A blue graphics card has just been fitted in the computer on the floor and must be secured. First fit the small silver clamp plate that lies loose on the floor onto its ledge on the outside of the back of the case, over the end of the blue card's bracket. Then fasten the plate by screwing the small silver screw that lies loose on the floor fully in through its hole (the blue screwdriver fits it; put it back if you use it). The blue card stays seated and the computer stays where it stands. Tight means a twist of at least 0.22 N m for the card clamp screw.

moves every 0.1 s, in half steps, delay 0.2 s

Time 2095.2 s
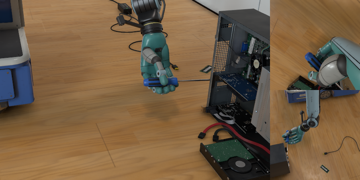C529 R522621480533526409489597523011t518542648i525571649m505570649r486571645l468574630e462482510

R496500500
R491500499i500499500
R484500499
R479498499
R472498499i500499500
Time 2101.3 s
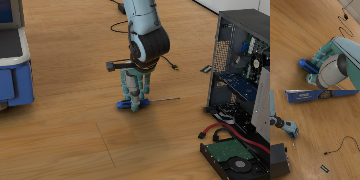C529 R503640489507600502473500596028t518532648i525577649m505578649r485578645l467580630e470482464

Rt500497500i500504500m500504500r500504500l500504500
Rt500497500
hold
hold
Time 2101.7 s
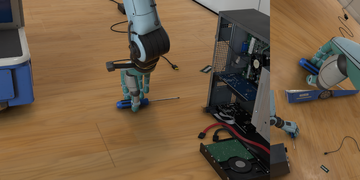C529 R502640489507600502473500596033t518530648i525581649m505581649r485582645l467584630e470482464

hold
hold
hold
R500488500
R500476500499498502500
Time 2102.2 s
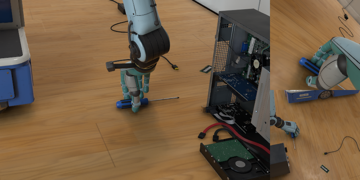C529 R502640489507600502473500596036t517529648i525583649m505583649r485583645l467585630e470482464

R502464501498496508500
R504460500494492513500
R503470499494494513500
R503482499496496510500
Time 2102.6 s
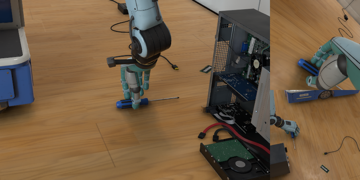C529 R503637489505600502472500596036t517529648i525583649m505583649r485583645l467585630e471480464

hold
hold
hold
hold
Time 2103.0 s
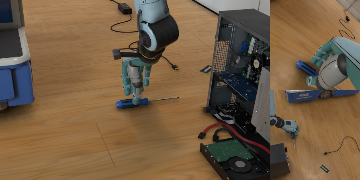C529 R503634488500600500469500595036t518529648i525583649m505583649r485583645l467585630e473477465

hold
Re487506502
Re477510502
Re467514503
Re465516504
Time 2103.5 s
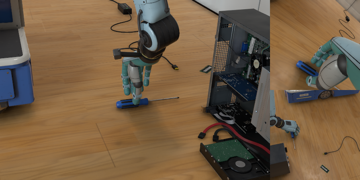C529 R503634488500600500469500595036t518529648i525583649m505583649r485583645l467585630e472478465

Re462518505
Re460520504
R498486508e467502508
R495450523500498500500e485456517
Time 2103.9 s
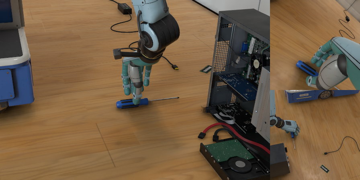C529 R503634488500600500469500595036t518529648i525583649m505583649r485583645l467585630e466480466

R487420548500494500500
R484410579500492500500
R476420603502488501500
R475430621502488501500
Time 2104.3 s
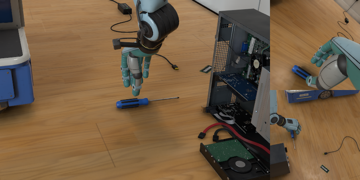C529 R501625494500600500467500595036t518529648i525583649m505583649r485583645l467585630e465471470

R475438616500486500500
R480444593492484498500
R486456553483484494500
R500472500472482488500
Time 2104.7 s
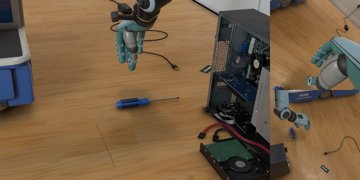C529 R498615511501600499461501592036t518529648i525583649m505583649r485583645l467585630e465459483

R510484457464482482500
R524488430460482478500
R536486423458482472500
R544484424461482469500
